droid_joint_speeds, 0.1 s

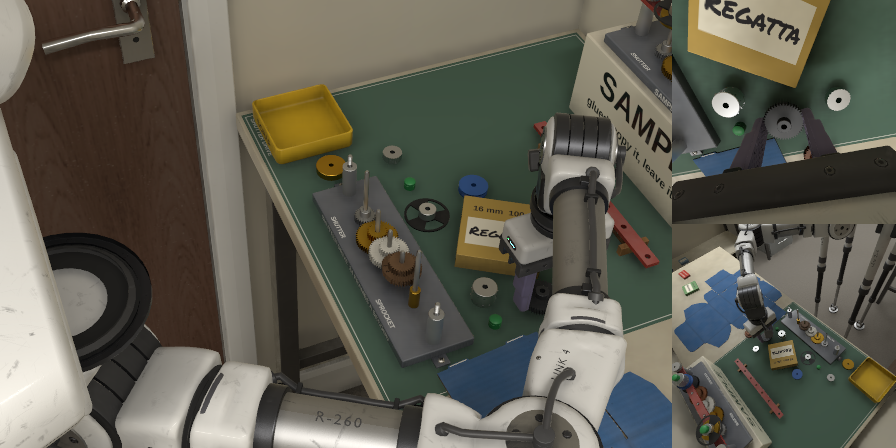R joints 42 92 -89 100 91 -91 -31, 750 68 28, 0 -1 -100, 100 -2 0, 42. Torso joints 575. Base. Camera 246 -487 908, 27 62 -74, 92 -39 1

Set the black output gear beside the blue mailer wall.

[0.00, -0.07, -0.05, 0.01, -0.08, 0.04, 0.00, 0.71, 0.000, 0.000, 0.000, 0.00]
